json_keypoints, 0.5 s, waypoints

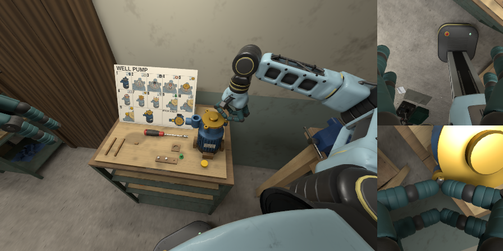R 401 -331 1009, 0 0 -100, 92 39 0, 1, tips 19 -9 109, 19 9 109, -19 6 108, -19 -7 108. L 361 195 1206, 0 0 -100, 0 -100 0, 112, tips 19 66 131, 19 -66 131, -19 -66 131, -19 66 131. Base. Head -24 49. Camera 124 -33 1392, 60 -27 -75, -41 -91 0
{"right": {"points": [401.2, -331.3, 1129.1, 391.2, -335.5, 1009.1, 410.8, -327.1, 1009.1], "thumb": [18.6, -8.7, 109.2], "index": [18.6, 8.9, 109.1], "middle": [-18.6, 6.1, 108.0], "ring": [-18.6, -6.8, 107.8]}, "left": {"points": [361.6, 195.4, 1325.6, 361.5, 129.5, 1205.7, 361.2, 261.2, 1205.6], "thumb": [18.6, 66.1, 131.0], "index": [18.6, -66.1, 131.0], "middle": [-18.6, -66.1, 131.0], "ring": [-18.6, 66.1, 131.0]}, "base": [0.0, 0.0, 0.000], "head": [-0.421, 0.850]}

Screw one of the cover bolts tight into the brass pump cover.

{"right": {"points": [379.8, -327.0, 1127.3, 373.0, -319.4, 1007.3, 386.4, -334.2, 1007.3], "thumb": [18.6, -2.8, 106.2], "index": [18.6, 0.8, 104.1], "middle": [-18.6, 0.8, 104.5], "ring": [-18.6, -1.5, 104.3]}, "left": {"points": [362.0, 195.8, 1325.4, 361.9, 129.8, 1205.5, 361.6, 261.5, 1205.4]}, "base": [0.1, 0.1, 0.000]}
